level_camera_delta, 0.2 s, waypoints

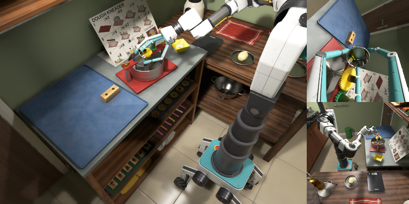R -92 651 829, -83 52 -21, -53 -60 60, 64, tips 0 -38 199, 33 20 199, -34 20 199. Base. Camera 1677, -4 78 63, 100 5 0

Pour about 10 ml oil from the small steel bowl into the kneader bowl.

R504504502495500522485t500509499i487493498m516492497 B499500500
